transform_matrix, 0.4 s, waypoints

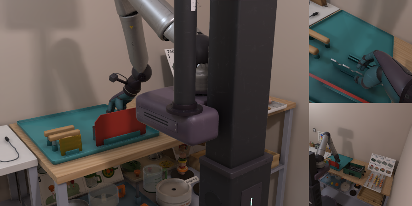R 480 57 64, -10 29 -95, 100 2 -9, 20, tips 15 29 125, 24 64 125, 6 64 125, -10 40 63, -22 40 58. Base. Camera -650 665 520, 78 -56 -29, -59 -81 -1
matrix: 0.008 0.995 -0.096 0.480 0.956 0.021 0.291 0.057 0.292 -0.094 -0.952 0.064; gripper: 0.020; thumb: 0.015 0.029 0.125; index: 0.024 0.064 0.125; middle: 0.006 0.064 0.125; ring: -0.010 0.040 0.063; little: -0.022 0.040 0.058
base: 0.000 0.000 0.000

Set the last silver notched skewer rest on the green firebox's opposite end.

matrix: 0.009 0.995 -0.100 0.443 0.956 0.020 0.291 0.056 0.292 -0.098 -0.951 0.097; gripper: 0.019; middle: 0.006 0.065 0.125; ring: -0.010 0.040 0.066; little: -0.021 0.039 0.059
